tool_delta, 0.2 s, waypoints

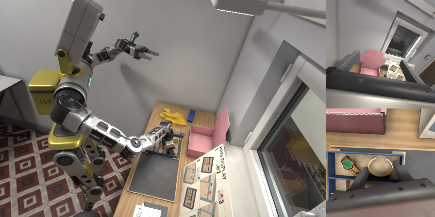R 170 876 741, 35 94 3, 9 0 -100, 68. L -10 372 989, 94 7 -34, -33 -13 -94, 110. Base. Camera 903, 7 60 80, 99 -12 0

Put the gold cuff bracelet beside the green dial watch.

R502500495500500500507 L500500500 B500500500
